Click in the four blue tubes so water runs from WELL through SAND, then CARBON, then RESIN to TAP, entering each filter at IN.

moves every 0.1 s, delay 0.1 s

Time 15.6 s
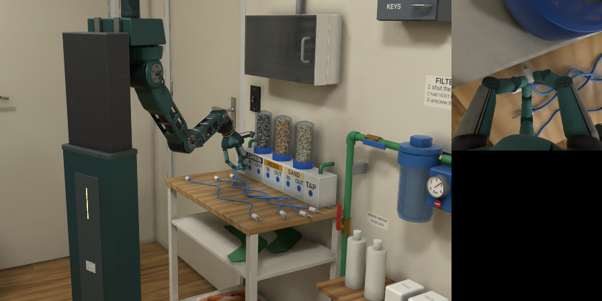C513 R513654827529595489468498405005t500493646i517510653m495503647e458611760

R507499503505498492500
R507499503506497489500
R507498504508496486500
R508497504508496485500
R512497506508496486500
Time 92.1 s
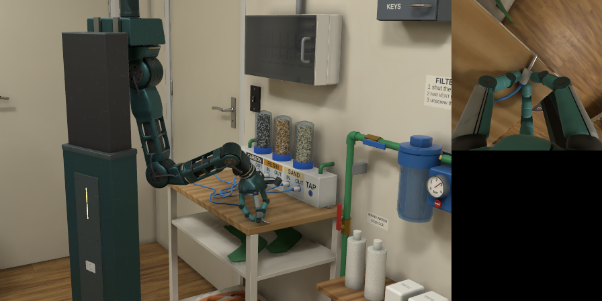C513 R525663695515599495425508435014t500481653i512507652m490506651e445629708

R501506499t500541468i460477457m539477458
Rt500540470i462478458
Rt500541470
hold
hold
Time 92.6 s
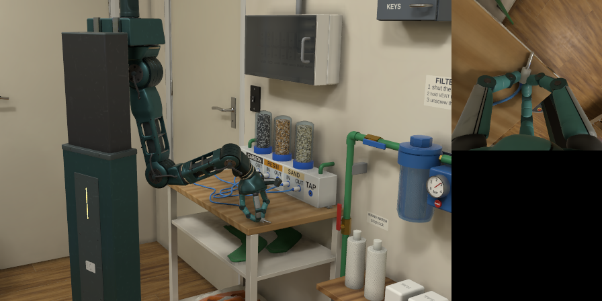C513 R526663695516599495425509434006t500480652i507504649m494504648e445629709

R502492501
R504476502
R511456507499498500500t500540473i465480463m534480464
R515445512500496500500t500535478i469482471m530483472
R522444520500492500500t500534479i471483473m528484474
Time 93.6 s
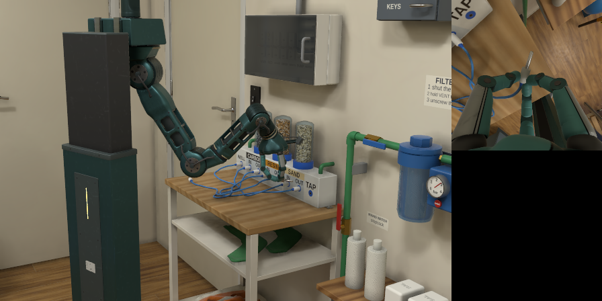C513 R545632713515599498450506414007t500480653i506504649m494503648e474618706

R526517525499471499500t500539474i466481465m533481466
R521522520500470499500t500542470i464479459m536479460
R515527515500470500500
R511529512499471500500
R507528509499474499500m535480461
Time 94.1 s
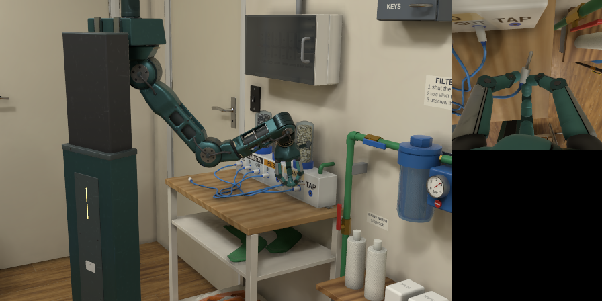C513 R557643724515599505500505400006t500480653i506504649m494503648e486610709

R504525506499478499500
R501520503500483499500t500540472i465480462m534481464
R500515501500487500500t500535477i470482470m529483472
R500508500500493500500t500532481i473484476m526485477
hold
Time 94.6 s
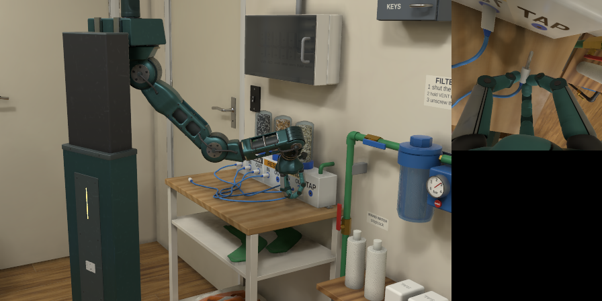C513 R558654727513599508532504405006t500480653i506504649m494503648e491606710

hold
hold
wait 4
R508499505501501498500
R517498510502502497500
R518498511
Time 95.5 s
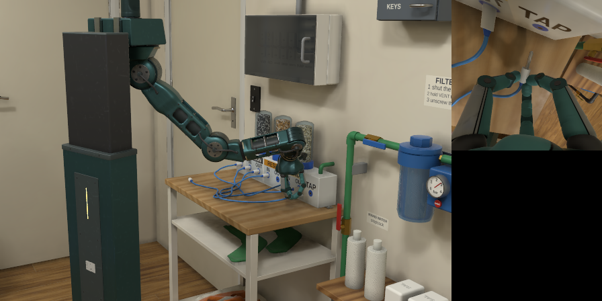C513 R559654727515599509532504405006t500479653i506504649m494503648e491605710

R513499508
R509500505
R507500503
R506499503500500499500
R505499503
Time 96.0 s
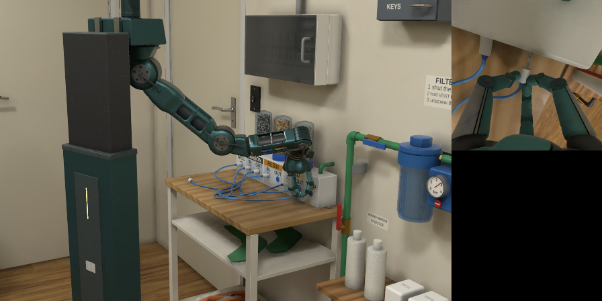C513 R566653731516598510531504405006t500479653i506504649m494503648e496600711

hold
hold
hold
R502500501
R504500502
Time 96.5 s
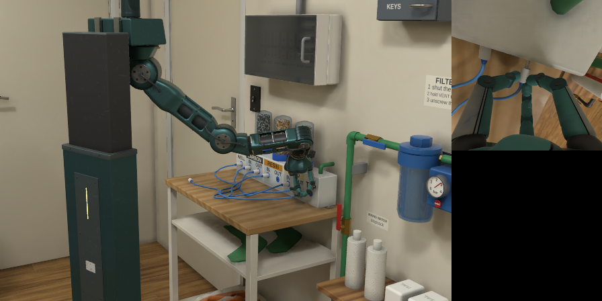C513 R567653732517598510531504405006t500479653i506504649m494503648e497599712

R506499503501500498500
R506499503503500495500t500534479i471483473m528484474
R507499504505500491500t500538475i468481467m531482468
R508499505507500487500t500541471i465480461m534480463
R508499504508500486500t500542470i464479459m535480461
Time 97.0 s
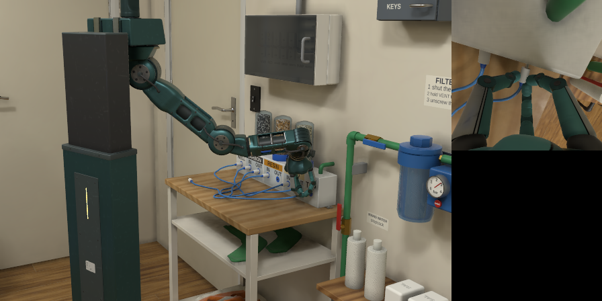C513 R569654733524596514531506405006t500479653i506504649m494503648e496600711

R508498505509500485500
R512497507508500486500
R515496509506500488500
R518496511504500491500
R516497510
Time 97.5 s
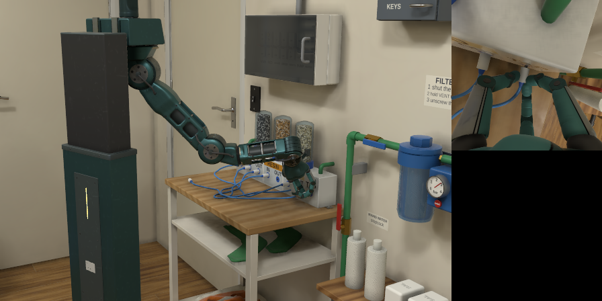C513 R572654734541588524533511406006t500479653i506503649m495503648e489608709

R513496508
R512496508
R507496505
R502496502
R499496500
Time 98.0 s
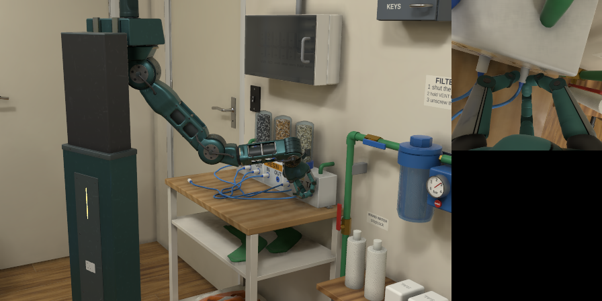C513 R572654735541588525533511406006t500479653i506503649m495503648e489608709

R497496499
R497496499
hold
hold
R499497500m534480462
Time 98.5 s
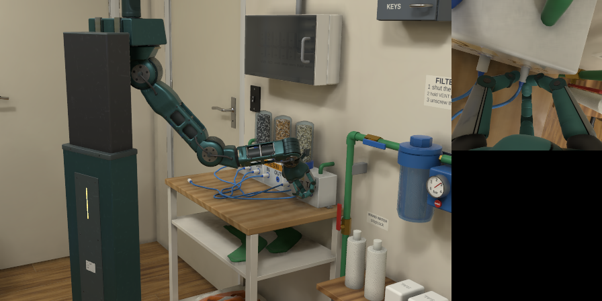C513 R572654734543587525533511406006t500479653i506503649m495503648e487609709

R500497501t500536478i471483472m527484474
R499497500t500518491i491495492m507496494
R498497499t500502499i510506503m489506504
R495497498t500499500i514508504m485509505
R493498496m483510506
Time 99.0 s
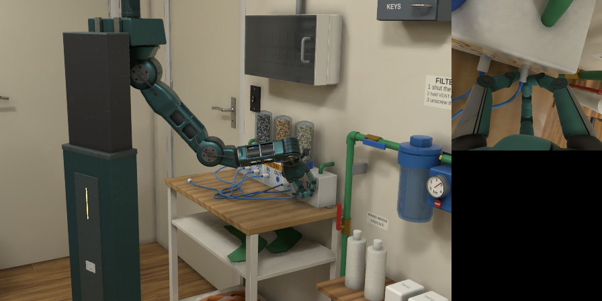C513 R571653735543586525534511406012t500478653i509505649m492505649e487609709

R494500496t500500499
Rt500500499m497502500
R500501500i501500500m502499499
hold
hold
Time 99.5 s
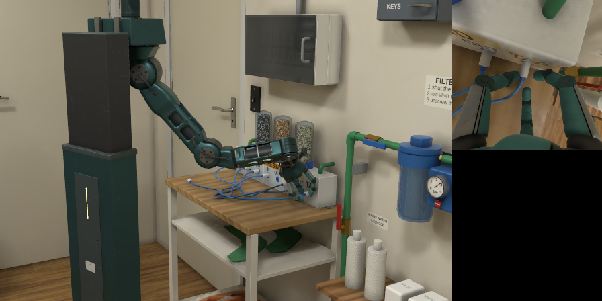C513 R570653733543586526533511406029t500477652i519511653m479512652e485611708

hold
R492491505499499501500t500493500i506503500m495503500
R484483514499497503500t500486500i510506500m490506500
R475482530498494505500t500486500i512507500m488507500
R469486544497493506500
R464490551496493505500
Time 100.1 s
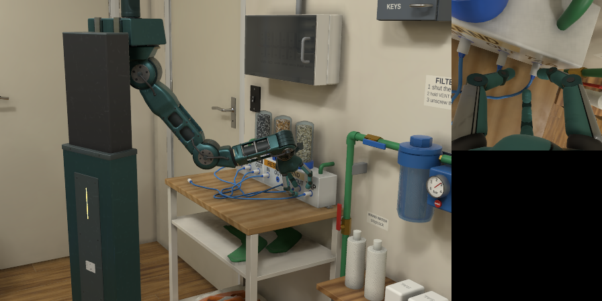C513 R564648739539588526537511408049t500466652i528516653m472516652e483613711

R463494552496494505500
R462497551497494505500
R460498549497495505500
R457499547497495504500
R455499545497495504500
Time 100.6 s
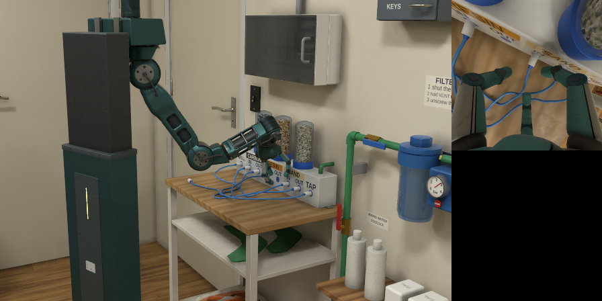C513 R544645765528593523546508411058t500462652i532519653m468519652e475617723

R453500543497495504500
R451500540497495504500
R449501537498495503500
R447501535498495503500
R446501532498495503500
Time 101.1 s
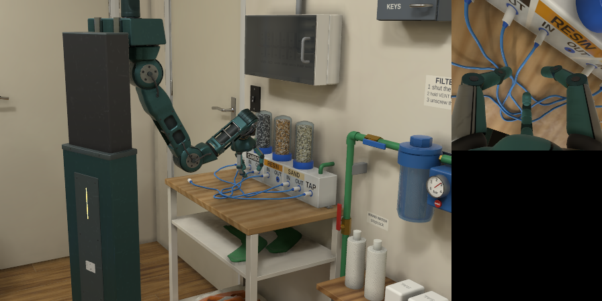C513 R518645786521596520553506415058t500462652i532519653m468519652e464621732

R444501529498495504500
R442503524499495504500
R441503521499495504500
R439505517499495504500
R440506515499495504500
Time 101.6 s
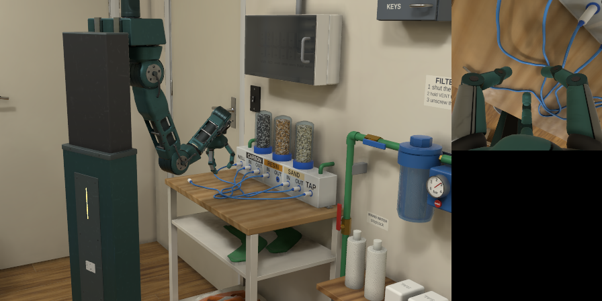C513 R489646800514597517560506420058t500462652i532519653m468519652e452625735

R445508510498495504500
R454510506498495504500
R467513503499495504500
R479513501499496503500
R490509500
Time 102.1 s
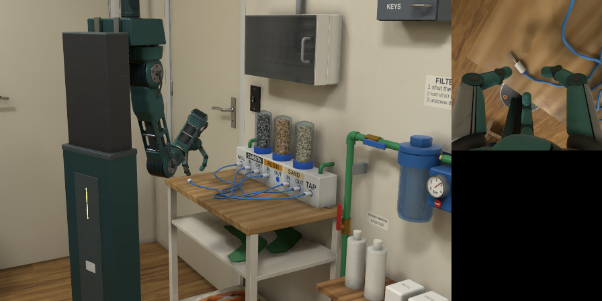C513 R462651805507599515566507425058t500462652i532519653m468519652e442627732

hold
hold
hold
R501506503500495500500t500504500i495497499m504498500
R501511505500489500500
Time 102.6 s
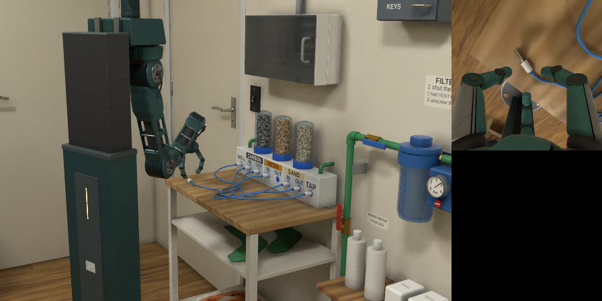C513 R460653805505599515568508427058t500462652i532519653m468519652e441628731

R501514506500488500500t500504500i495497500m504498500
R501514505500491500500t500504500i496498500m504498500
R500513502500495501500t500504500i497498500m504498500
R500510500t500504500i496498500m504498500
R500507500t500504500i496498500m504498500
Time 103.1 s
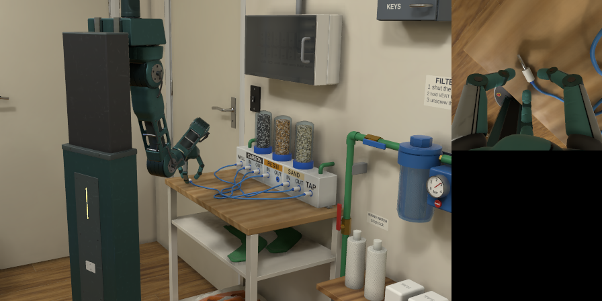C513 R460660807502599515578508438044t500469652i526515652m474515652e442627733

R500505500t500504500i496498500m504498500
Rt500504500i496498500m504498500
Rt500504500i496498500m504498500
R500501500t500504500i496498500m504498500
R500502500t500504500i496498500m504498500
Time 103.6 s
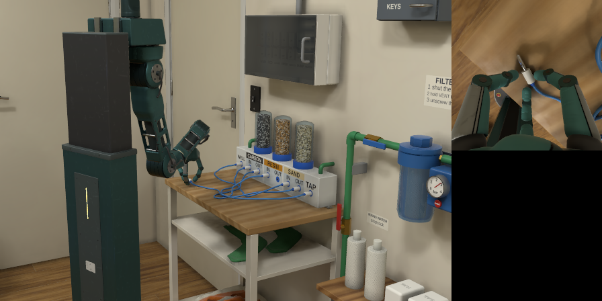C513 R460662807502599515578508438031t500475652i520512652m479512652e442627733

R500502500t500504500i496498500m504498500
R500503500t500504500i496498500m503498500
R500504500t500504500i496498500m503498500
R500505500t500504501i498499500m503498501
R500506501t500499500i501500500
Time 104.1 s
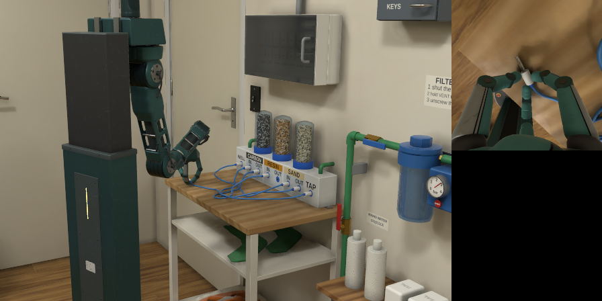C513 R460663807502599515578508438020t500481652i516509653m485509651e442627732

R500506501t500506497i490494495m506497497
R500506501t500521487i470483479m522487484
R500506502t500534477i458475461m536479466
R499505501500500500500t500534474i455474453m539478459
Rt500529478i455474454m536479462
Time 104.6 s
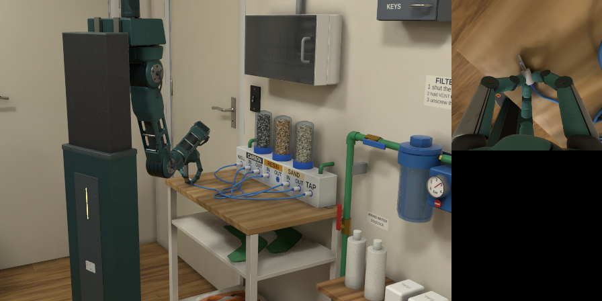C513 R460663807502599516578508438008t500491647i516509652m492505648e442627732

Rt500526480
Rm534481464
hold
hold
R502491503500502501500
R507477504500505501500
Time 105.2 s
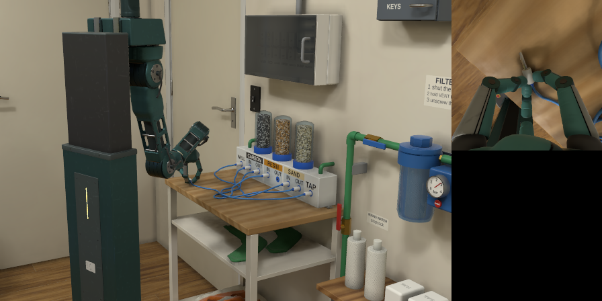C513 R460663807503599516578508438006t500493646i517510652m493504647e441627732

R517459504500510501500t500524482i455474456m532482467
R527451498499515501500t500519487i459476465m527484475
R539453492500520501500t500516490i462478470m524486480
R547461486500523501500t500519487i459476464m527484475
R553472481500525501500t500523484i455474458m531482470
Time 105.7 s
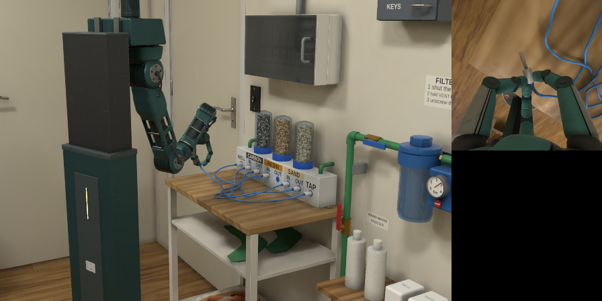C513 R473643806505599515560509420006t500493647i517510653m494504647e448625738

R555480477500526501500t500526480i453473452m534480464
R557488474501527501500
R556494471501527501500
R555501469501526501500
R554507468501525501500
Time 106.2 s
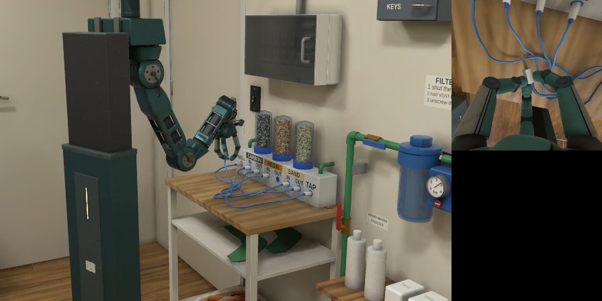C513 R502635793508599513517512402006t500493647i517510653m494504647e459622737

R551515467501525500500t500523483i455474457m531482469
R547523468500524500500t500526480i453473452m534481464
R538530473500520499500
R529533480499516499500
R518530489499511499500
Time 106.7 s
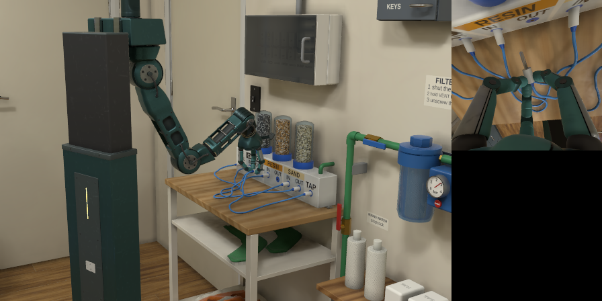C513 R526646778512599511476513404006t500493647i517510653m494504647e463622730

R509524495498506498500
R503514498499503498500
R500505500t500522484i456475459m530483471
Rt500517489i461477468m525486479
Ri462478469
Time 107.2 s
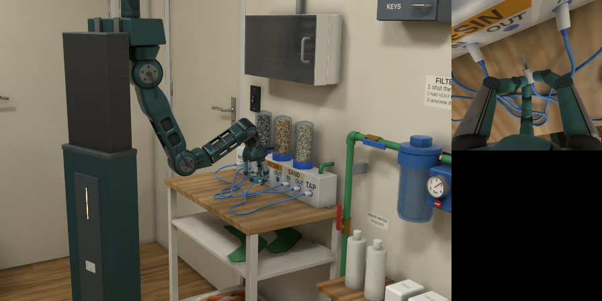C513 R530654775514599508468512406006t500493647i517510653m494504647e461623728

R501500501m524486479
R509500505501499497500
R517500509503499494500
R517500509
R513500507
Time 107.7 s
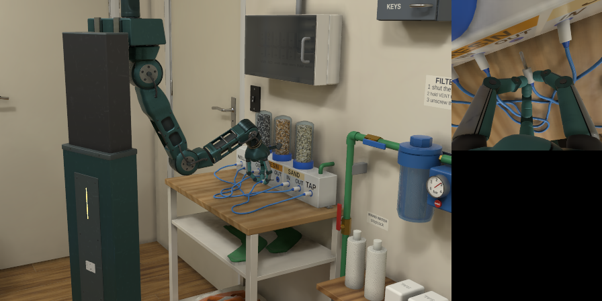C513 R535654778519598511470516406006t500493647i517510653m494504647e462623728

R509500505
R507500504
R506500504
R505500503
hold
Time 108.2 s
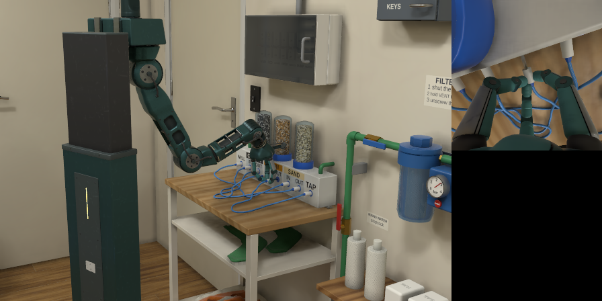C513 R539654781519598511470516406006t500493647i517510653m494504647e466621730

R501500500
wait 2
R502500501
R504500502
R506499503501500498500
R506499503503500495500t500518487i459477466m526485476
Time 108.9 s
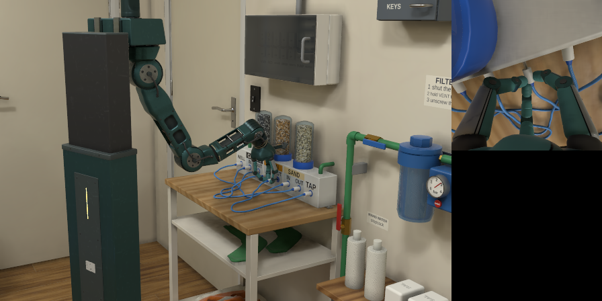C513 R540654781519598511470516406006t500493647i517510653m494504648e467620731

R507499504505500492500t500522484i456475460m530483471
R507499504506500489500t500525481i453473454m533481466
R507499504507500487500t500526479i452472451m534480463
R509498504508500486500
R513498506507500487500
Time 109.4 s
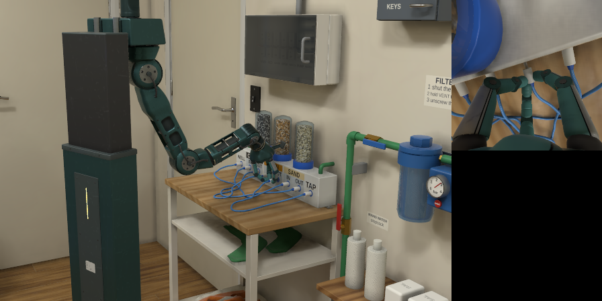C513 R541654782531593518473527408006t500493647i517510653m493504647e462623728

R517498508506500489500
R520497510504500492500
R518500508
R516499507
R515499507
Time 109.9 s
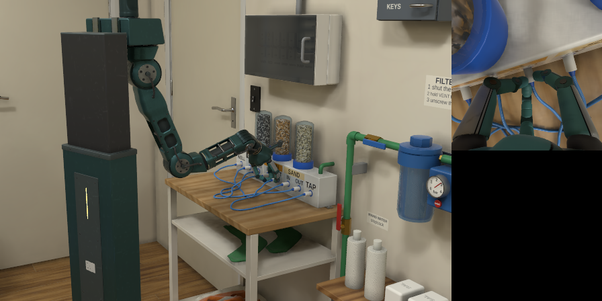C513 R543654784541588524476536410006t500494646i518510653m493504647e458625726

R510499504
R505499501
R501499499
R499499498
hold
